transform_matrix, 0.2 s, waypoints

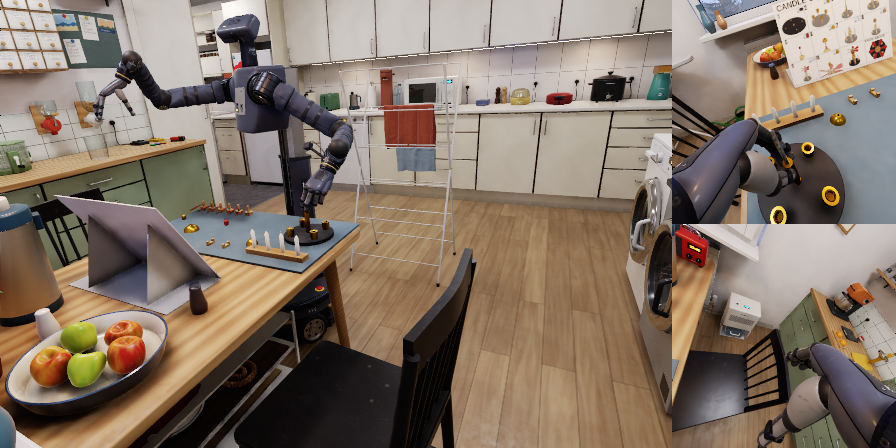R 607 -59 1187, 0 0 -100, 100 0 0, 96, tips 15 -12 123, 21 106 124, 4 106 125, -13 107 122, -28 104 102. L 161 634 866, 21 -30 -93, -81 -58 1, 8, tips 15 -35 125, 24 -58 126, 7 -58 126, -10 -41 59, -21 -40 53. Base. Camera 718 1753 1270, -48 -80 -35, -84 53 -7
right matrix: 0.000 1.000 -0.001 0.607 1.000 0.000 0.000 -0.059 0.000 -0.001 -1.000 1.187; gripper: 0.096; thumb: 0.015 -0.012 0.123; index: 0.021 0.106 0.124; middle: 0.004 0.106 0.125; ring: -0.013 0.107 0.122; little: -0.028 0.104 0.102
left matrix: 0.545 -0.811 0.210 0.161 -0.753 -0.584 -0.304 0.634 0.369 0.008 -0.929 0.866; gripper: 0.008; thumb: 0.015 -0.035 0.125; index: 0.024 -0.058 0.126; middle: 0.007 -0.058 0.126; ring: -0.010 -0.041 0.059; little: -0.021 -0.040 0.053
base: 0.000 0.000 0.000

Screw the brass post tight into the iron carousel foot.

left matrix: 0.125 -0.991 0.050 0.162 -0.919 -0.135 -0.369 0.634 0.373 0.000 -0.928 0.866; gripper: 0.000; thumb: 0.016 -0.053 0.118; index: 0.022 -0.049 0.123; middle: 0.006 -0.047 0.121; ring: -0.010 -0.042 0.057; little: -0.021 -0.040 0.052
base: 0.000 0.000 0.001
